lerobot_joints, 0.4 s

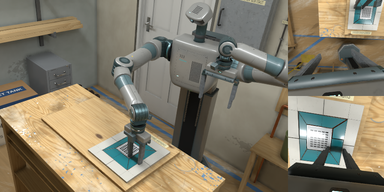R joints 91 1 -102 57 -82 81 -114, 720 42 42, 0 0 -100, 19 98 0, 57. L joints 120 54 -86 121 -60 104 -109, 444 275 328, 0 0 -100, 0 -100 0, 128. Torso joints 695. Camera 1594 582 974, -74 -44 -50, -55 83 8
{"right_j1.pos": 91.5, "right_j2.pos": 0.9, "right_j3.pos": -102.3, "right_j4.pos": 57.2, "right_j5.pos": -82.4, "right_j6.pos": 80.5, "right_j7.pos": -113.5, "right_grip.pos": 44, "left_j1.pos": 119.9, "left_j2.pos": 54.4, "left_j3.pos": -86.0, "left_j4.pos": 121.1, "left_j5.pos": -59.9, "left_j6.pos": 104.4, "left_j7.pos": -108.7, "left_grip.pos": 100, "t1.pos": 694.9}

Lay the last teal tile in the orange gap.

{"right_j1.pos": 92.2, "right_j2.pos": 0.9, "right_j3.pos": -101.9, "right_j4.pos": 57.0, "right_j5.pos": -81.9, "right_j6.pos": 81.2, "right_j7.pos": -113.7, "right_grip.pos": 44, "left_j1.pos": 119.9, "left_j2.pos": 54.4, "left_j3.pos": -86.0, "left_j4.pos": 121.2, "left_j5.pos": -59.9, "left_j6.pos": 104.4, "left_j7.pos": -108.7, "left_grip.pos": 100, "t1.pos": 695.0}
